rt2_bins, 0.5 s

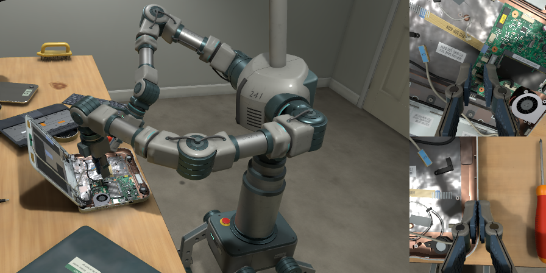R 547 -122 30, 51 7 -86, 6 -100 -4, 2. L 604 27 47, -19 -9 -98, -42 91 0, 14. Base. Camera 742 1013 778, -36 -78 -51, -93 36 11

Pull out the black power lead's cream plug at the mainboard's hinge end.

0 128 128 128 128 128 128 255 135 134 122 129 127 65 217 128 128 128
